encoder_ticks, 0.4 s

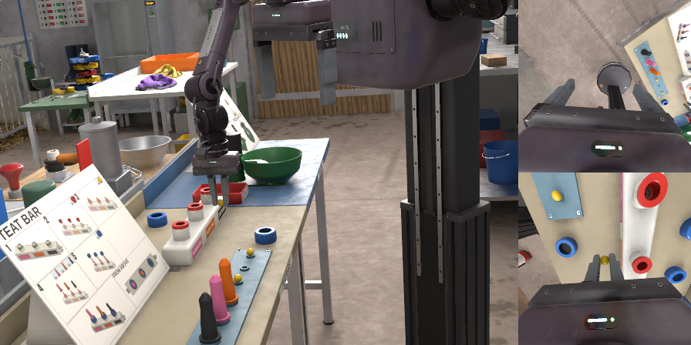R joints 55 106 -113 117 -34 -13 52, 173 -461 111, 0 0 -100, 64 -77 0, 16. L joints 140 34 -125 104 -78 37 152, 467 181 482, 0 0 -100, 0 -100 0, 110. Torso joints 899. Base. Camera 1076 862 639, -59 -76 -28, -77 63 -9
2674,3250,763,3375,1667,1896,2639,16,3638,2439,628,3237,1166,2473,3774,110,899,0,0,2048

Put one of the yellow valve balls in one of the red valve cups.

2647,3341,781,3275,1679,2038,2513,11,3639,2438,628,3235,1165,2475,3772,110,898,0,0,2048
